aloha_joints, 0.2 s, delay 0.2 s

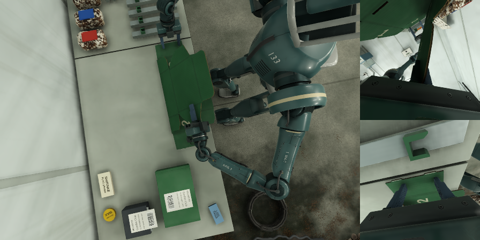R joints 96 52 -112 98 -72 61 -57, 464 -206 837, -3 32 -95, -100 -10 0, 70. L joints 35 69 -56 107 -12 51 -148, 402 158 947, 10 -100 0, 73 7 68, 2. Torso joints 336. Base. Camera 480 336 1822, -2 -14 -99, -99 11 0
[0.617, 1.213, -0.973, 1.865, -0.208, 0.894, -2.583, 0.02, 1.675, 0.902, -1.962, 1.703, -1.251, 1.062, -1.003, 0.64, 0.336, 0.000, 0.000, 0.000]

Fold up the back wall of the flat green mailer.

[0.805, 1.142, -1.036, 1.732, -0.240, 0.941, -2.135, 0.00, 1.660, 0.895, -1.967, 1.695, -1.257, 1.046, -1.009, 0.64, 0.335, 0.000, 0.000, 0.000]
